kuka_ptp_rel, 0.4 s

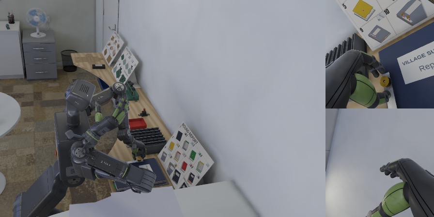R joints 101 45 28 136 70 -103 130, 140 -298 1511, 32 76 56, 75 -56 34, 96, tips 15 -12 123, 21 106 124, 4 106 125, -13 107 122, -28 104 102. L joints 106 25 -129 127 -133 74 -54, 418 102 861, 1 0 -100, -98 -20 -1, 36, tips 15 -21 124, 24 -72 126, 6 -72 125, -10 -40 66, -21 -40 59. Torso joints 392. Base. Camera -91 -1352 2117, 35 80 -50, 93 -34 10

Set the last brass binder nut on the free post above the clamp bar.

R: PTP_REL {A1 -0.07, A2 -0.04, A3 -0.01, A4 0.01, A5 -0.05, A6 0.03, A7 -0.04}
L: PTP_REL {A1 -0.10, A2 -6.18, A3 2.74, A4 3.50, A5 -2.45, A6 -0.70, A7 -2.85}
L: GRIP(35.9)
